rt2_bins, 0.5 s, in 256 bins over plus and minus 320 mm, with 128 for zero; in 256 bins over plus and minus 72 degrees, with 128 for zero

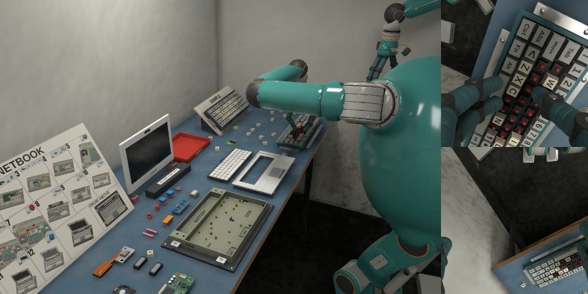R 291 -231 263, 0 0 -100, 0 100 0, 126, tips 0 -75 146, 12 74 147, -12 74 147. L 462 5 73, -10 -10 -99, 65 75 -14, 29, tips 0 27 149, 12 -20 147, -12 -19 146. Base. Camera -484 1072 710, 72 -51 -46, -58 -81 -2

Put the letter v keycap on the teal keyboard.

0 128 128 128 128 128 128 0 128 128 128 128 128 128 128 128 128 119 181 137 129 127 115 209 128 126 127 128 128 128 128 128 128 128 128 128
